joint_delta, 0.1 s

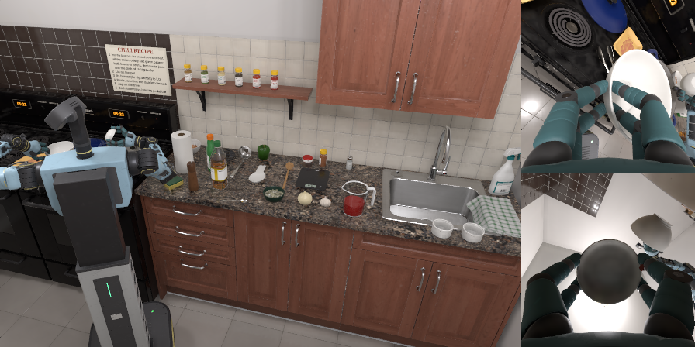R joints 42 17 -24 65 -49 61 -27, 616 -34 241, 22 94 27, -82 32 -47, 69, tips 19 -41 130, 19 45 131, -19 44 131, -19 -41 131. L joints 73 86 -67 117 -87 48 -44, 533 292 214, 63 -39 -67, 7 -83 55, 0, tips 18 8 130, 19 -5 130, -19 -8 129, -19 6 130. Torso joints 766. Base. Camera -1511 -342 1161, 83 -22 -51, -25 -97 0

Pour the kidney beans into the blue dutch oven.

R499500500501500499500485t499531493i500452486m500452486r500546486 L500502500501504497498500t500475485i500534472m500534475r500466473 B500500500
